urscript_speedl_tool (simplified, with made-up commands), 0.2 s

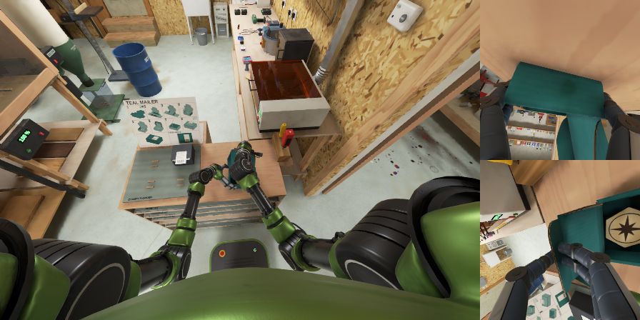R 26 693 488, 5 81 59, -14 59 -80, 0, tips 0 -9 145, 12 5 145, -12 8 145. L -46 851 410, 70 71 7, -17 7 98, 120, tips 0 68 146, 12 -68 146, -12 -70 146. Base. Camera 1761, 0 85 53, 100 0 0

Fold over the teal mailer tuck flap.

right: speedl(in_tool([0.002, 0.015, 0.057, 0.95, -0.13, 0.02]), a=5)
right: rq_move(255)
right: set_thumb([0.000, 0.000, 0.000])
right: set_index([0.000, 0.000, 0.000])
right: set_middle([0.000, 0.000, 0.000])
left: speedl(in_tool([0.000, 0.000, 0.000, 0.00, 0.00, 0.00]), a=5)
left: rq_move(42)
left: set_thumb([0.000, 0.000, 0.000])
left: set_index([0.000, 0.000, 0.000])
left: set_middle([0.000, 0.000, 0.000])
set_base([0.000, 0.000, 0.00])
